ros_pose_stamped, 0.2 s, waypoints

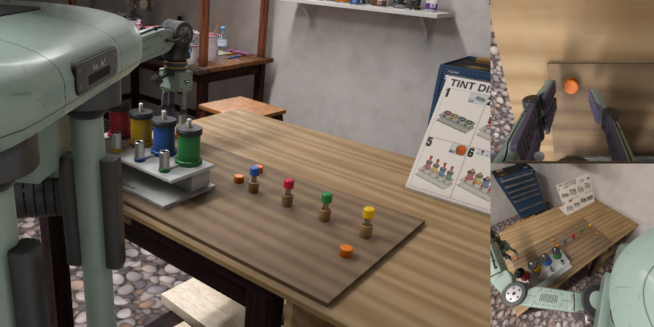R 863 -87 65, 0 0 -100, -57 -82 0, 44. Base. Camera -534 -393 498, 93 6 -36, 9 -99 6
pose: {position: {x: 0.8634, y: -0.0874, z: 0.0647}, orientation: {x: -0.955, y: 0.298, z: 0.002, w: 0.001}}
gripper: {position: 0.0445}
base: {forward: 0.0000, left: 0.0000, turn_left: 0.000}

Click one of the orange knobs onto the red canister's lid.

pose: {position: {x: 0.8654, y: -0.0877, z: 0.0527}, orientation: {x: -0.955, y: 0.298, z: 0.002, w: 0.001}}
